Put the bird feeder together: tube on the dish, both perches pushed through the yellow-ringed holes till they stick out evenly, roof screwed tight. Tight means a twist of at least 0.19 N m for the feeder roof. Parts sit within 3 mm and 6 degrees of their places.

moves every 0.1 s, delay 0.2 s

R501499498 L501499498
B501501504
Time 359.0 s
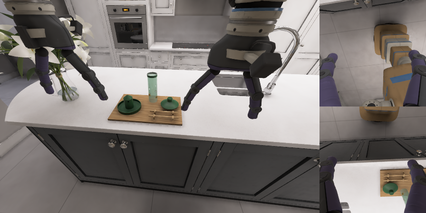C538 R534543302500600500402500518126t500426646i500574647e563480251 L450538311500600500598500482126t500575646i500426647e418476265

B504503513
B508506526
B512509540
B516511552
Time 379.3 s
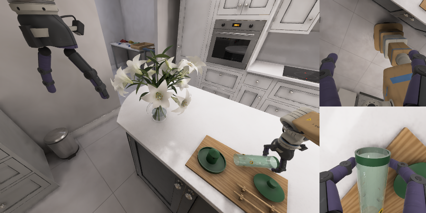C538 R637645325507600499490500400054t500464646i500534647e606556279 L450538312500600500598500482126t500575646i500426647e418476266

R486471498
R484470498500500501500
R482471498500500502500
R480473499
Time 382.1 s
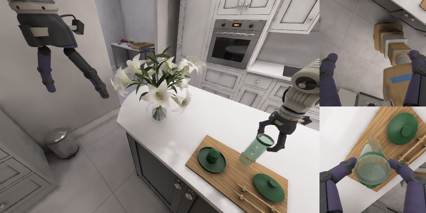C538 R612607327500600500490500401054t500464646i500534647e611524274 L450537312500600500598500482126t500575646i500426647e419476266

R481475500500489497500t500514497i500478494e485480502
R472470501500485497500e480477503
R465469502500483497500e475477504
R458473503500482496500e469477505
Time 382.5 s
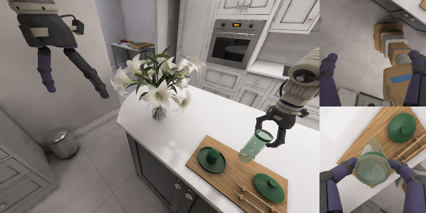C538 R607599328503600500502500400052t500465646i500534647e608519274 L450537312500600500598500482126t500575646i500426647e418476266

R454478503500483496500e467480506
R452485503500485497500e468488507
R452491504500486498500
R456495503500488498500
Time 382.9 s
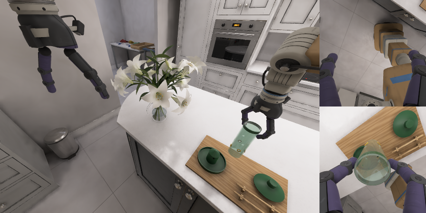C538 R590590330508600502526500404052t500465646i500534646e597510275 L450538313500600500598500482126t500575646i500426647e419476266

R462496503501490498500
R474497501501493499500
R484498500500496499500
R493498499500498500500
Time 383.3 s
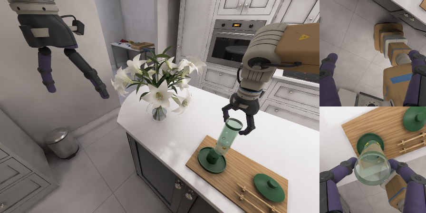C538 R573588332511599504542499409052t500465646i500534646e586507278 L450538312500600500598500482126t500575646i500426647e419476266

hold
hold
hold
hold
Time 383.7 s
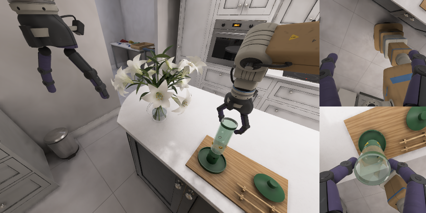C538 R570588332511599504544499410052t500465646i500534646e582507278 L450538313500600500598500482126t500575646i500426647e419476266

hold
R501499498
R502499498
hold
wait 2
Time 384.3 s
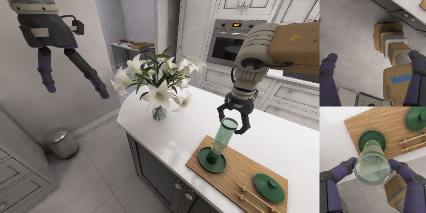C538 R570588332511599505544499410052t500465646i500534646e583507278 L450538312500600500598500482126t500575646i500426647e419476266

R500500498
R500504498500501501500
R500511498500501502500
R500519498
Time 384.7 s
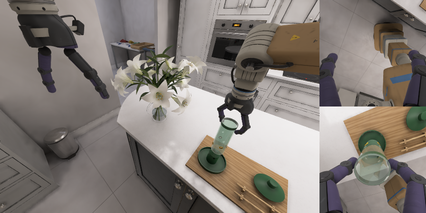C538 R570588332511599505544499410052t500465646i500534646e583507278 L450538312500600500598500482126t500575646i500426647e419476266

R500527498500500502500
R501532498
R501532498
R500530498
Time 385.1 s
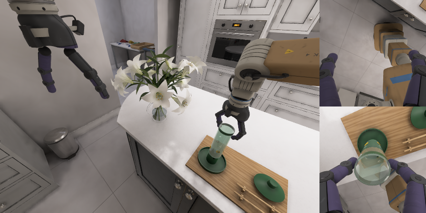C538 R570597332509600504543500410052t500465646i500534646e585512280 L450538313500600500598500482126t500575646i500426647e419476266

R500524498
R500517498
R500510498
R500505498
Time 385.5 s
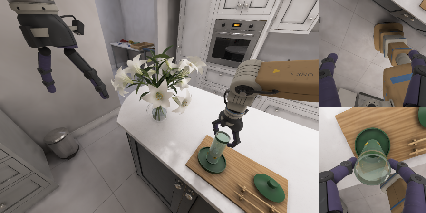C538 R570608332508600504543500410052t500465646i500534646e587519283 L450538312500600500598500482126t500575646i500426647e419476266

hold
hold
R500499499t500511498i500484496
Rt500504499i500494499
Rt500499500i500501500
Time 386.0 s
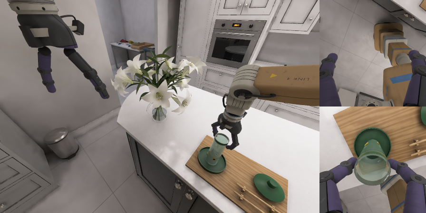C538 R570612332508600504543500410052t500465646i500534646e588521283 L450538313500600500598500482126t500575646i500426647e419476266

Rt500497500i500503500
Rt500495500i500504500
Rt500488500i500511500
Rt500491500
Ri500507500
Rt500499500i500502500
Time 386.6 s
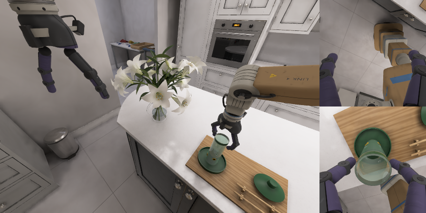C538 R570612332508600504543500410064t500459646i500540646e588521283 L450538313500600500598500482126t500575646i500426647e419476266

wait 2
R500495498
R501490498
R502482497500502500500
R504476494500504501500
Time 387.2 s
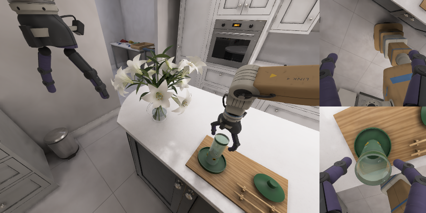C538 R570611332508600504543500410076t500453646i500546647e588521283 L450538312500600500598500482126t500575646i500426647e419476266

R510475487499509502500
R516480479499514503500
R521487473499518505500
R522493472498519505500
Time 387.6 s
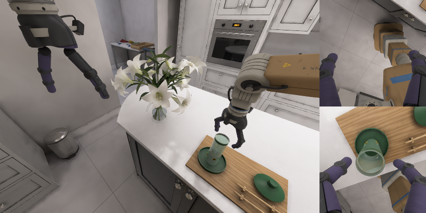C538 R572603330507600504538501407076t500453646i500546647e591516281 L450538312500600500598500482126t500575646i500426647e419476266

R518497477498516504500
R511499485498510502500
R505499492499505501500
hold
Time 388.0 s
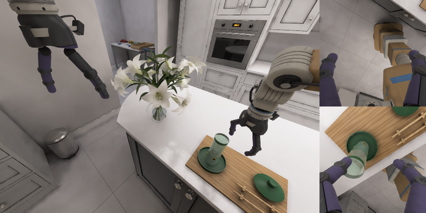C538 R580600320502600501514501401076t500453646i500546647e604514274 L450537313500600500598500482126t500575646i500426647e418476266

hold
hold
hold
hold
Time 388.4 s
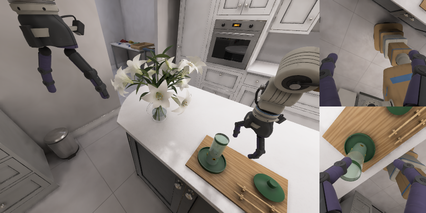C538 R581600318501600500509500400076t500453646i500546647e607515273 L450538313500600500598500482126t500575646i500426647e419476266

R503503494500503501500t500512500i500488500
R508508489500506502500
R516517480500512503500t500512500i500488500e525511487
R523526471500517505500t500512500i500488500e535517479
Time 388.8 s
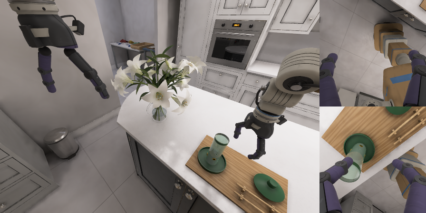C538 R582601317500600500506500400066t500459646i500541647e608515272 L450538313500600500598500482126t500575646i500426647e419476266

R529533463501522506500t500512500i500488500
R533538457501525507500t500512500i500488500
R534539456502526507500t500502500i500498500
R533539457502526506500t500508498i500488497
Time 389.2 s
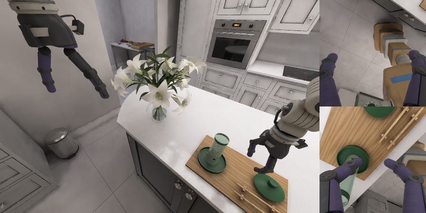C538 R590610307494600501485500401040t500472646i500529647e622522264 L450537312500600500598500482126t500575646i500426647e419476266

R532538458502524505500t500504500i500495500
R529536460502521505500
R526531465503517504500t500504499i500494499
R522526470502513502500t500514495i500480492
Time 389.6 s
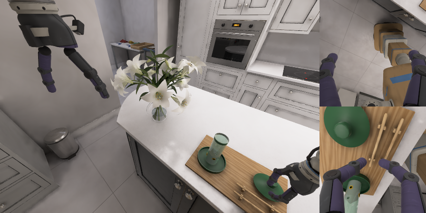C538 R604627291487599507451500413021t500481645i500518645e638535243 L450537313500600500598500482126t500575646i500426647e418476267

R515517479502508501500t500499500i500500501
R508510487501505501500t500496502i500506502
R503504494t500492503
hold
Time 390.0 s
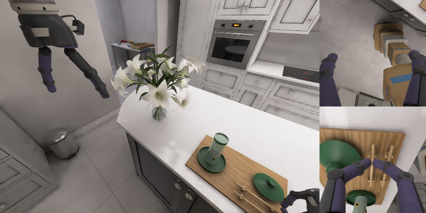C538 R614639278484598513434500425006t500487644i500510644e642543227 L450537313500600500598500482126t500575646i500426647e418476267

hold
hold
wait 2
R498498500
R497498501
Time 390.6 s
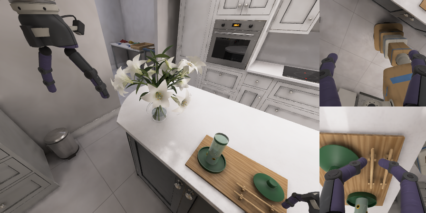C538 R614640277484598514433500425020t500482646i500518646e643544224 L450537313500600500598500482126t500575646i500426647e419476267

hold
hold
hold
R499500499
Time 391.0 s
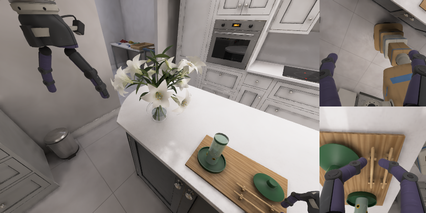C538 R614640278484598514433500425020t500482646i500518646e643544225 L450537313500600500598500482126t500575646i500426647e419476267

R499503499
R499507499
R498511500
R498513499e498509505
R499512499
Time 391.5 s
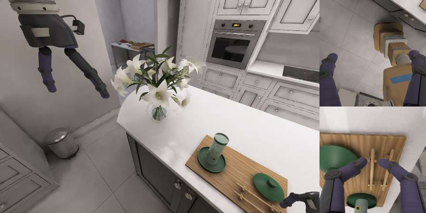C538 R614643278484598513433499425020t500482646i500518646e643544226 L450537313500600500598500482126t500575646i500426647e419476267

R499508498
R499504500
R499501499
hold
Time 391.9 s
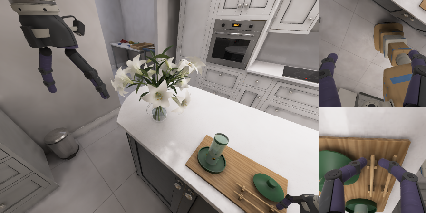C538 R614648278484598513433499425020t500482646i500518646e642547227 L450538313500600500598500482126t500575646i500426647e418476267

hold
hold
Rt500505500i500496500
hold
Rt500505500i500496500
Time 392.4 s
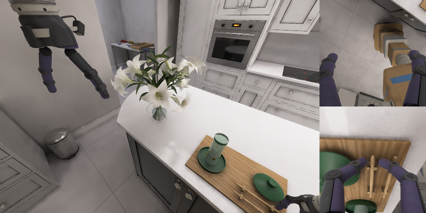C538 R614648278484598514433500425020t500482646i500518646e642547227 L450538313500600500598500482126t500575646i500426647e418476267

Rt500505500i500496500
Rt500505500i500496500
Rt500505500i500496500
Rt500500499i500496500
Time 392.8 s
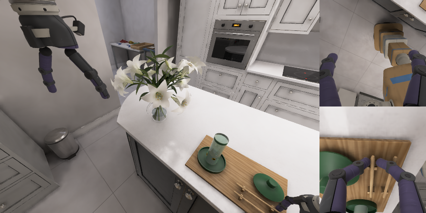C538 R614648278484598514433500425008t500488646i500513646e642547227 L450538313500600500598500482126t500575646i500426647e418476267

R498499499t500499499i500498500
Rt500506498i500494498
Rt500511496i500490495
Rt500514495i500485493
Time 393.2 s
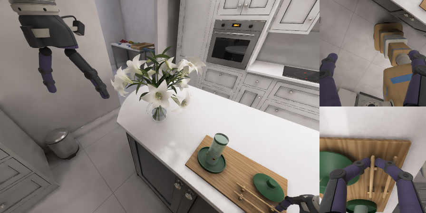C538 R614648278484598514433500425006t500488646i500511647e642547227 L450538313500600500598500482126t500575646i500426647e418476267

hold
R498496499
R498492499t500511495i500485493
R494486497500503500500
R486481496499508501500
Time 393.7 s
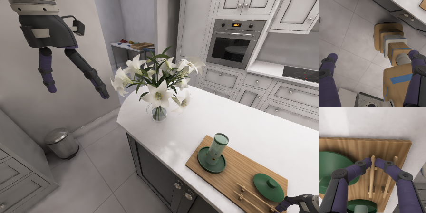C538 R614648278484598514433500425002t500491646i500510646e642547227 L450538313500600500598500482126t500575646i500426647e418476267

R474477493498515502500
R460476491498523504500
R449479489497530506500
R441484491497534507500
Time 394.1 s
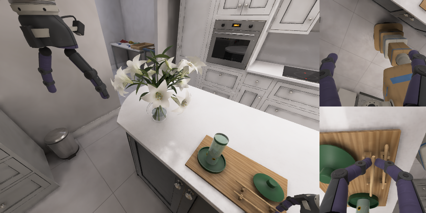C538 R608641277484598514426498433002t500491646i500510646e643546226 L450538313500600500598500482126t500575646i500426647e418476267

R448489494498530507500e492497535
R467494497498519505500e493499526
R482497499499510503500e496498517
R487499499500507502500e497500513
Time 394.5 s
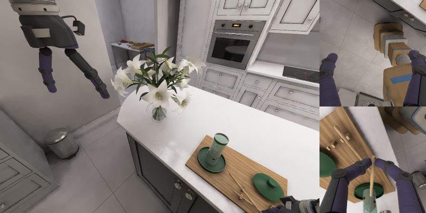C538 R587635273484597518405490470002t500491646i500510646e641545235 L450537313500600500598500482126t500575646i500426647e419476267

R488499499500506502500
R487498500500506502500
R487498500500506501500
R487499500500506501500
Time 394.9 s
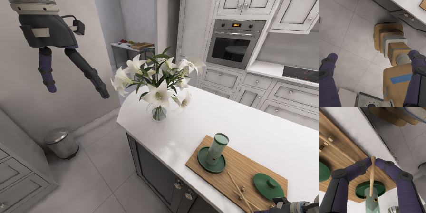C538 R581634273483597520402486483002t500491646i500510646e639545241 L450537313500600500598500482126t500575646i500426647e419476267

R487499500500506502500
R478499499499505504500e486484529
R480499498499505503500e472458545
R483499504500512501500e455448556
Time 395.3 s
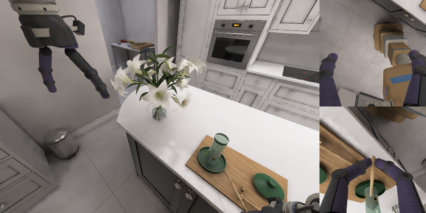C538 R576634274483596521402484491002t500491646i500510646e637545247 L450538313500600500598500482126t500575646i500426647e419476267

R470500511501521502500e430461568
R455502512501525504500e418485566
R452503513501523505500e428505548
R461503515501518504500e453514527
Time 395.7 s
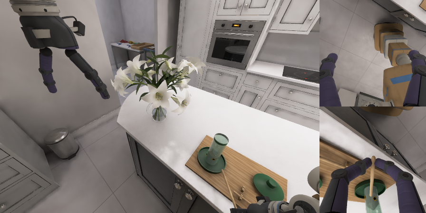C538 R566635276483596524402481509002t500491646i500510646e618529270 L450538313500600500598500482126t500575646i500426647e418476267

R476504516501513503500e479516512
R489503514501508502500e498514503
R498502510e509511498
R502501506e511508497
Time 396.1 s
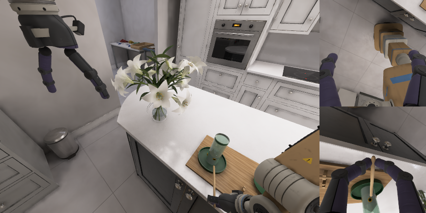C538 R551637282486595529409476534002t500491646i500510646e597532284 L450538313500600500598500482126t500575646i500426647e419476266

Re507504498
hold
hold
hold
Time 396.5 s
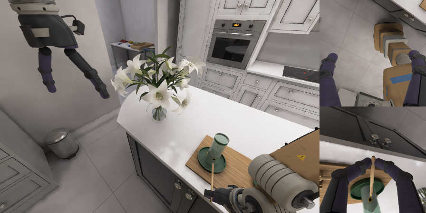C538 R551638285486594530410475536002t500491646i500510646e599536283 L450538313500600500598500482126t500575646i500426647e419476267

hold
hold
R501499498
hold
hold
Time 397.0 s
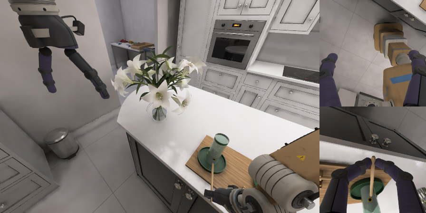C538 R551638285486594530410475536002t500491646i500510646e599536283 L450538313500600500598500482126t500575646i500426647e419476267

hold
R501498501e506501497
R503496503e511502495
R504495505e514504494
R504495505e513503494
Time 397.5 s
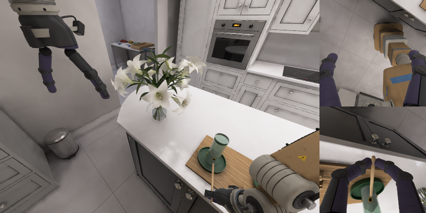C538 R551638286486594530410475536002t500491646i500510646e600536283 L450538313500600500598500482126t500575646i500426647e419476267

R503497506e511504495
R503499505e511507495
R502501504e509508496
R502501504e508507496
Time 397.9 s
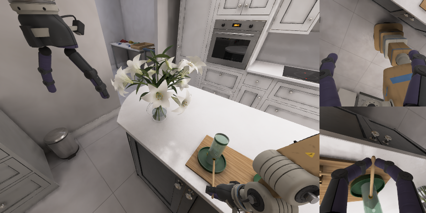C538 R553637288486594530410475536002t500491646i500510646e605537280 L450538313500600500598500482126t500575646i500426647e419476267

R501501504e505505498
R501500503e504503498
R502499503
R504499504501499500500
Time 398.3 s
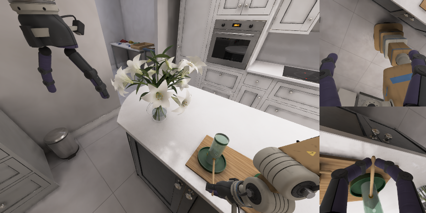C538 R553637290486594530410475536002t500491646i500510646e608540279 L450538313500600500598500482126t500575646i500426647e419476267

R504500504502498499500
R504500503
hold
hold
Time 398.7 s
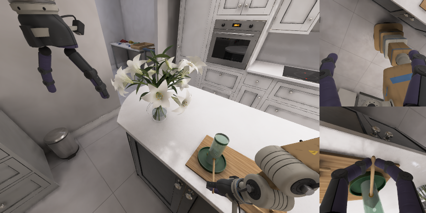C538 R555638292486594531410475534002t500491646i500510646e610540278 L450537313500600500598500482126t500575646i500426647e419476267

hold
R500498502
R502499506
R505499512
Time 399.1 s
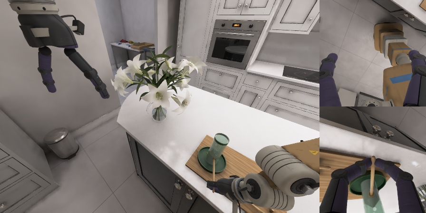C538 R555638293486594531409475534002t500491646i500510646e610540277 L450537313500600500598500482126t500575646i500426647e419476266

R507499518
R509498523
R510498526
R511498527
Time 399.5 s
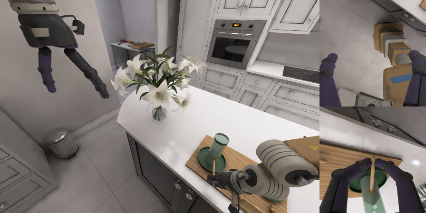C538 R558638299486594531409475534002t500491646i500510646e612540276 L450537313500600500598500482126t500575646i500426647e419476267

R511499527
R509499523
R507498517e499499501
R505498511e498498502
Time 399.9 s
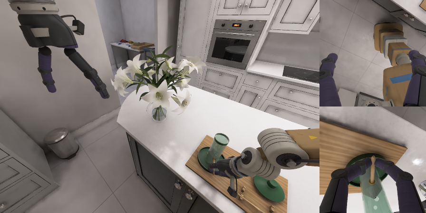C538 R562638311486594531409475534002t500491646i500510646e614540274 L450537313500600500598500482126t500575646i500426647e419476266

R502498506e498497501
R501499502
hold
hold
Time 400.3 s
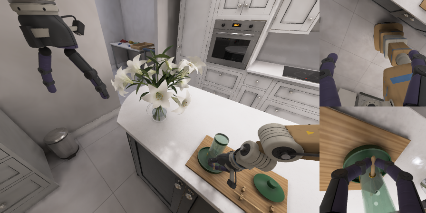C538 R564638315486594531409475534002t500491646i500510646e614539274 L450538313500600500598500482126t500575646i500426647e419476266

hold
Rt500505498i500492497
Rt500499500i500499500
Rt500498500i500502500
Rt500496500i500504500
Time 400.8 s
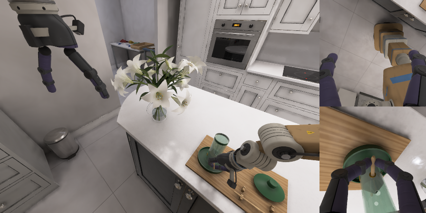C538 R564638315486594531409475534003t500491646i500511646e614539274 L450537313500600500598500482126t500575646i500426647e419476266

Rt500492500i500508500
Rt500492500i500508500
Rt500495500i500504500
hold
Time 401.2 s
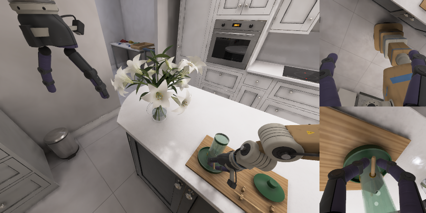C538 R564638315486594531409475534015t500484646i500516647e614539275 L450537313500600500598500482126t500575646i500426647e419476266

R499497497
R498494495
R498490489500498500500
R500485482500496499500
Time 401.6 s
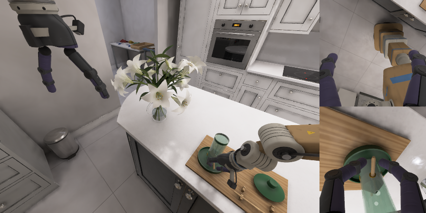C538 R564637315486594531409475534021t500481646i500519647e614539274 L450537313500600500598500482126t500575646i500426647e419476266

R507484474499490498500
R517488468498482496500
R530493463498473494500e534500466
R542497460499464493500e541508453
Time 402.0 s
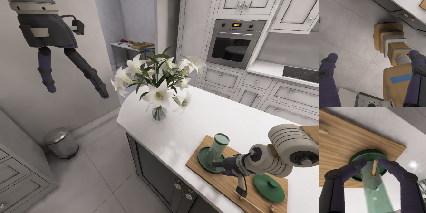C538 R565633308485594530407476528021t500481646i500519647e618535271 L450537313500600500598500482126t500575646i500426647e419476266

R548500459499460492500e540510446
R550501458500459491500e534510443
R549503458501461491500e527511443
R546508461502465492500e520512445
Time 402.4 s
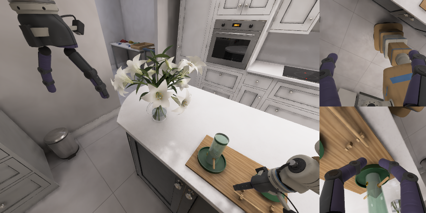C538 R580631293482596521402486483021t500481646i500519647e633537254 L450537313500600500598500482126t500575646i500426647e419476267

R540513466502471494500e514514452
R535516470502477495500e507514458
R526514478501484496500e503509471
R517510485501490497500
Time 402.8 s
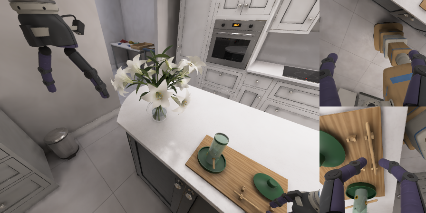C538 R601636276483597515424497435021t500481646i500519647e642542230 L450537313500600500598500482126t500575646i500426647e419476267

R508505492501495498500
R502502496500498499500
hold
hold
